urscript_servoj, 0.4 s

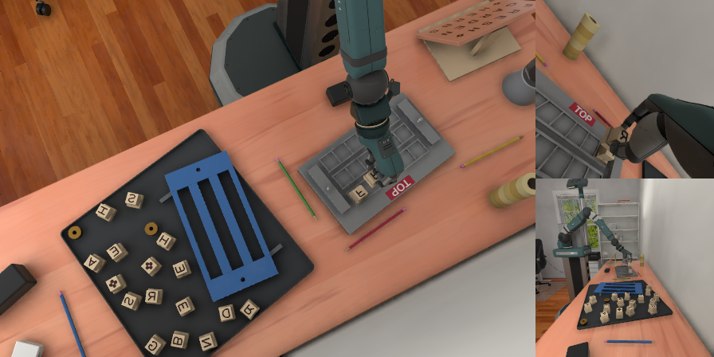R joints -85 46 98 -6 -12, 103 639 871, 13 10 -99, -8 99 9, 12, tips 15 27 124, 16 64 125, 7 44 70. Torso joints 637. Base. Camera 425 767 1849, -10 -22 -97, -90 44 0
servoj([-1.4909, 0.7942, 1.7122, -0.1099, -0.2023])
rq_move(223)
set_thumb([0.015, 0.027, 0.124])
set_index([0.016, 0.064, 0.125])
set_middle([0.007, 0.044, 0.070])
set_torso([0.637])
set_base([0.000, 0.000, 0.0000])

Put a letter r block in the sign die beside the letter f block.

servoj([-1.5005, 0.9138, 1.6694, -0.1947, -0.2050])
rq_move(255)
set_thumb([0.015, 0.031, 0.124])
set_index([0.016, 0.061, 0.124])
set_middle([0.007, 0.043, 0.071])
set_base([0.000, 0.000, -0.0005])
